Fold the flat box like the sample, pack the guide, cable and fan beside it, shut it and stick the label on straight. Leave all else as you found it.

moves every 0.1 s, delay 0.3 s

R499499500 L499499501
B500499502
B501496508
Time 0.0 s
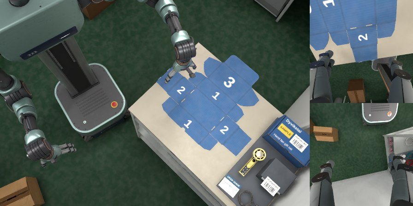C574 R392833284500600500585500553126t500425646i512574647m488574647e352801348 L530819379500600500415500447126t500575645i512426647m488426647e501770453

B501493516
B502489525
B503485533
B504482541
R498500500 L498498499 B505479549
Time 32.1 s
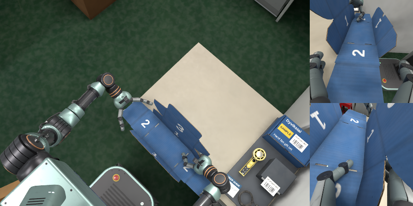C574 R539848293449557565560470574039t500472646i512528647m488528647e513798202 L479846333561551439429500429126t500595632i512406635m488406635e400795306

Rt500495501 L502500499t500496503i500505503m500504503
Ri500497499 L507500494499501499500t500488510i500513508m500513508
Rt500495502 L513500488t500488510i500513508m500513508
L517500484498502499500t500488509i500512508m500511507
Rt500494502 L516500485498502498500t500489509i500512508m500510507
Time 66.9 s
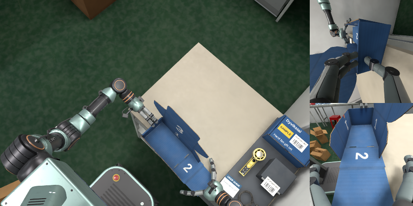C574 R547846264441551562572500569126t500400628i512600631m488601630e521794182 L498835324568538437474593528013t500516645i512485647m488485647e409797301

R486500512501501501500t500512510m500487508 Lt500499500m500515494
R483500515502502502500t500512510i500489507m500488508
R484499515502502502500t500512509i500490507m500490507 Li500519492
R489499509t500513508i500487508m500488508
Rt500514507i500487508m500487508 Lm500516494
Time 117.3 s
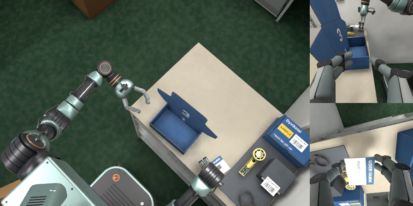C574 R562826268519597512441501581065t500455645i512537647m488537646e500800208 L486820340571531437431514429040t500529645i512472647m488472646e398792312

B493538546
B491546555
B491548558
B492541550
B495529535
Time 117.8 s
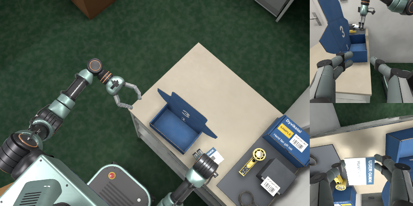C574 R556827277517598513437500578065t500455645i512537647m488537646e494800217 L477819344574532441435514425040t500529645i512472647m488472646e385792314

B498513516
hold
hold
hold
hold
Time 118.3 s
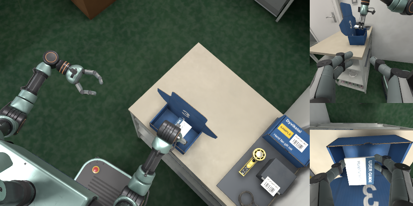C574 R523825309517597516425502566065t500455645i512537647m488537646e478800236 L433820362584530455449514415040t500529645i512472647m488472646e355792315

hold
hold
hold
hold
hold
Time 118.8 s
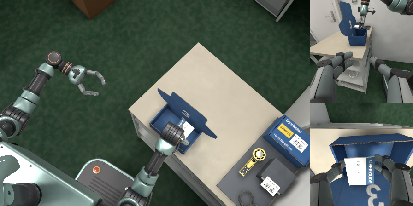C574 R525826308516597516425501566065t500455645i512537647m488537646e478800236 L435820361584531454449514415040t500529645i512472647m488472646e356792315

hold
R496509504498499502500
R493520508495499504500
R494528507494499506500
R498529503494500506500
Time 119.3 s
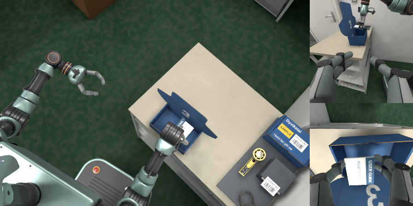C574 R525826308516597516425501566065t500455645i512537647m488537646e478800236 L436820361583531454449514415040t500529645i512472647m488472646e356792315

R501529501494500506500
R501527499495500505500
R500522499496500504500
R499517499497500503500
R500512500498500502500
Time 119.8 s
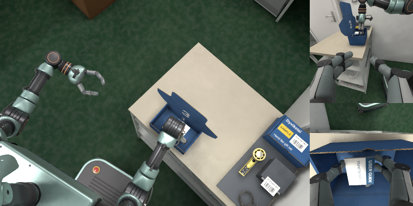C574 R523840311506600506424501565065t500455645i512537647m488537646e480798240 L435820361584531454449514415040t500529645i512472647m488472646e356792315

R500508500499500502500
R500504499
hold
hold
R500499499
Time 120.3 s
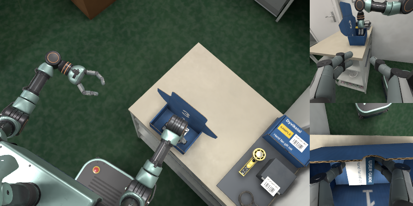C574 R523849311500600500424500565065t500455645i512537647m488537646e483797242 L435820361584531454449514415040t500529645i512472647m488472646e356792315

Rt500507500i500495499m500494500
Rt500502500i500498500m500498500
Rt500499500i500501500m500501500
Rt500498500i500502500m500502500
Rt500497500i500504500m500503500
Rt500496500i500505500m500504500
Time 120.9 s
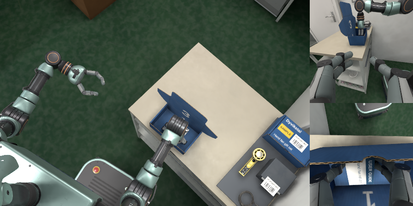C574 R523849311500600500424500565066t500454645i512538647m488538647e483797242 L435820361584531454449514415040t500529645i512472647m488472646e356792315

Rt500496500i500508500m500508500
Rt500499500
Rt500502500
hold
R500497499
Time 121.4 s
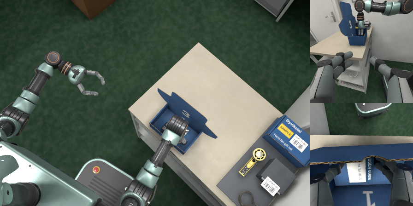C574 R523849311500600500424500565074t500450645i512542647m488541647e483797242 L435820361584531454449514415040t500529645i512472647m488472646e356792315

R499486498502500497500
R498473497505500495500
R498463497508500493500
R500459496508500492500
R506462494508500492500
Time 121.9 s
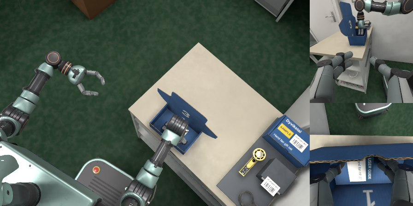C574 R523847311502600501424501565079t500451645i512547647m488547647e482798242 L435820361583531454449514415040t500529645i512472647m488472646e356792315

R514466489507500493500
R529478478505500496500
R542487466502500498500
R548495460500500500500
R550498459498500502500
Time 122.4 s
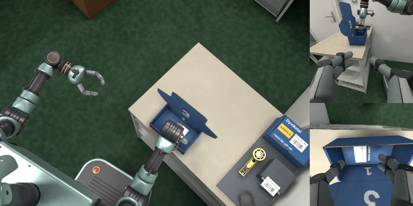C574 R526828308515598515424502566079t500451645i512547647m488547647e479800236 L435820361584531454449514415040t500529645i512472647m488472646e356792315

R548501459497500503500
R547501459497501504500
R545501459497509504500
R546502457497517504500
R545504458498522504500
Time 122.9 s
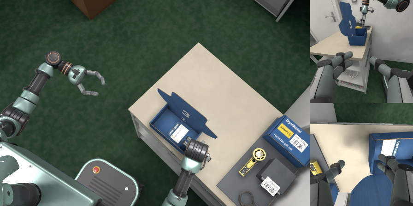C574 R550825289514598514424502565079t500451645i512547647m488547647e509792212 L436820361583531454449514415040t500529645i512472647m488472646e356792315

R545506457498523505500
R543508458499523505500
R544509457498523504500
R543511457498523504500
R542513458498522504500
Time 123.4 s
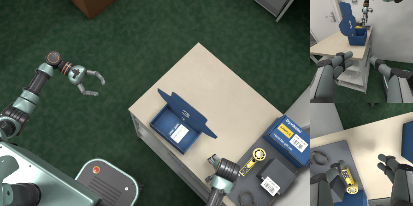C574 R571827269510599507443500582079t500451645i512547647m488547647e528773195 L436820361584531454449514415040t500529645i512472647m488472646e356792315

R542514457498523504500
R539514460498521503500
R524509474499513502500
R507503490499505500500
hold
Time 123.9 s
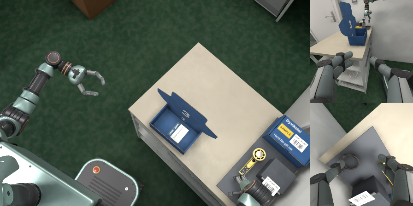C574 R596834245502600501486499599079t500451645i512547647m488547647e534765195 L436820361583531454449514415040t500529645i512472647m488472646e356792315

hold
hold
hold
L498499500
R498499500
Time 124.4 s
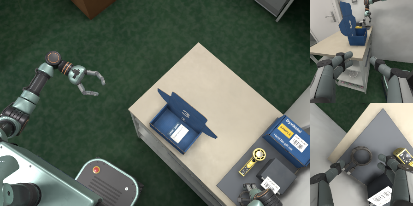C574 R603837238500600500498500600079t500451645i512547647m488547647e535765198 L436820361583531454449514415040t500529645i512472647m488472646e356792315

hold
hold
hold
R501504499
R503510499
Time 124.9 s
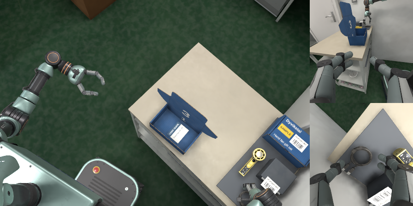C574 R603837238500600500498500600079t500451645i512547647m488547647e535765198 L435820361583531454449514415040t500529645i512472647m488472646e356792315

R502518500
R500524500
R499521500
R499513499
hold
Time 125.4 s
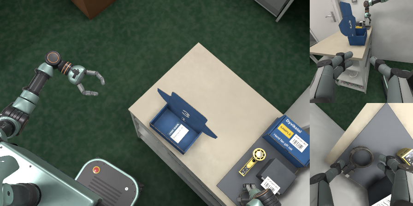C574 R604843238500600500498500600079t500451645i512547647m488547647e535767201 L435820361583531454449514415040t500529645i512472647m488472646e356792315

R499500499500500500500
hold
Ri500499500
Rt500505500i500496500m500496500
Rt500513500i500488500m500488500
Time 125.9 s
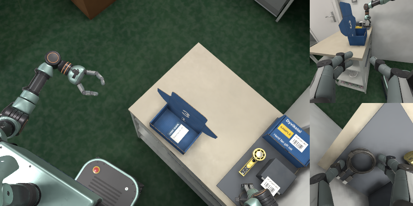C574 R604848238500600500498500600079t500451645i512547647m488547647e534769205 L435820361583531454449514415040t500529645i512472647m488472646e356792315

Rt500511500i500488500m500488500
Rt500501500i500488500m500488500
Rt500501500i500499500m500499500
Rt500507499i500498499m500497499
Rt500514498i500496499m500495499
Ri500493499m500493499
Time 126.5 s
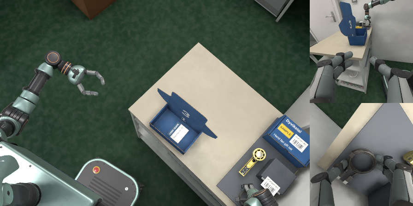C574 R604848238500600500498500600065t500458646i512540647m488541647e534769206 L435820361583531454449514415040t500529645i512472647m488472646e356792315

Rt500512498i500491499m500490499
Rt500512499i500490499
hold
hold
hold
R499492500
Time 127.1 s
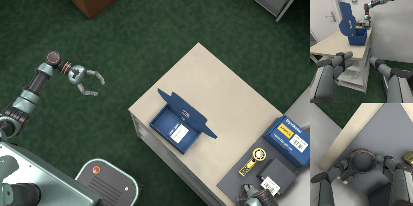C574 R604848238500600500498500600063t500460645i512540646m488541646e534769205 L435820361583531454449514415040t500529645i512472647m488472646e356792315

R497483500
R491470501
R481462503
R474467510501496498500
R469477518502492497500
R465484528503489497500
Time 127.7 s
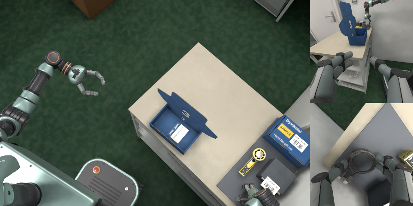C574 R603842238500600500498500600063t500460645i512540646m488541646e534767200 L436820361583531454449514415040t500529645i512472647m488472646e356792315

R463487536503488497500
R459489542503488497500
R455491547503488496500
R454492549504488496500
R454493549504488496500
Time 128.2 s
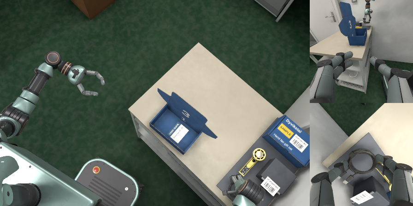C574 R589831248505600503485498599063t500460645i512540646m488541646e533762187 L435820361583531454449514415040t500529645i512472647m488472646e356792315

R454493548503488496500
R455494545502488496500
R454494543502488496500
R454494541502488496500
R455495539501489496500
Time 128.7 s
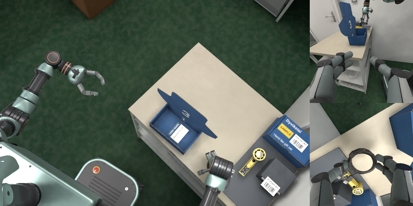C574 R566827273511599510464495593063t500460645i512540646m488541646e523779198 L435820361583531454449514415040t500529645i512472647m488472646e356792315

R457497536500490497500
R459499533500491498500
R460501531499492499500
R462503529498493500500
R466504525498494500500
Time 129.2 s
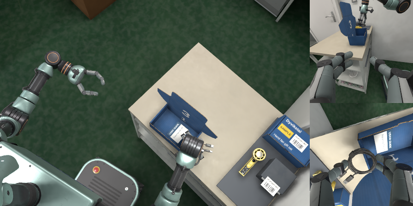C574 R541824297515598515443496582063t500460645i512540646m488541646e499797222 L435820361583531454449514415040t500529645i512472647m488472646e356792315

R480502514
R493500504
hold
hold
hold
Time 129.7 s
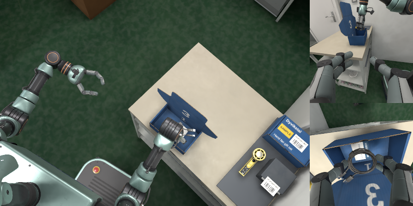C574 R524826311514598514434498575063t500460645i512540646m488541646e476799240 L435820362584531454449514415040t500529645i512472647m488472646e355792315

hold
R501500499 L500499499
R501500498
hold
hold
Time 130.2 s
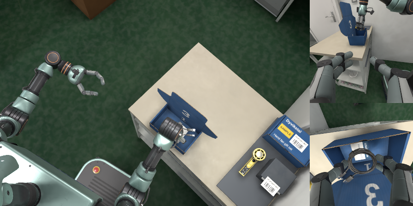C574 R523826311514598515434498575063t500460645i512540646m488541646e476799240 L435820361583531454449514415040t500529645i512472647m488472646e355792315

hold
R498512503498501502500
R496526507497503504500
R498533508496503505500
R501533505495501505500
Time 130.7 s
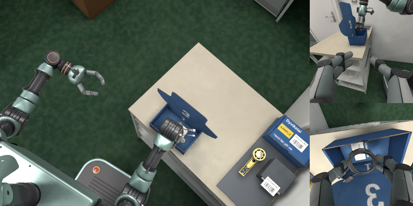C574 R524826311514598515434498575063t500460645i512540646m488541646e477799239 L435820361584531454449514415040t500529645i512472647m488472646e356792315

R503530502495500505500
R502524500496500504500
R501517500498500502500
R500512499499500501500
R500505499
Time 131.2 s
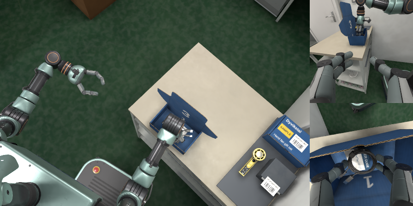C574 R523842314506600506437499578063t500460645i512540646m488541646e480798243 L435820362584531454449514415040t500529645i512472647m488472646e356792315

R500501499
hold
hold
Rt500506499i500495500m500495500
Rt500499500i500499500m500499500
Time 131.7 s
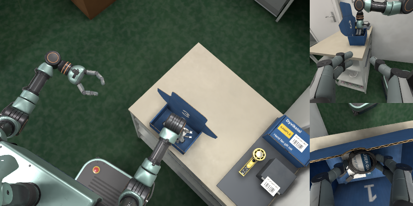C574 R523848314504600504437500578063t500460645i512540646m488541646e481797243 L435820361584531454449514415040t500529645i512472647m488472646e356792315

Rt500498500i500502500m500502500
Rt500498500i500503500m500503500
Rt500497500i500504500m500504500
Rt500494500i500506500m500506500
Ri500504500m500503500
hold
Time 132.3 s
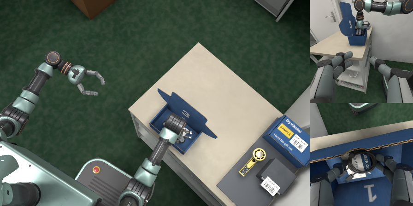C574 R523848314504600504437500578068t500458645i512542646m488543646e481797243 L435820361584531454449514415040t500529645i512472647m488472646e356792315

hold
hold
R499492498501500500500
R498478498502500498500
R499465497505500495500
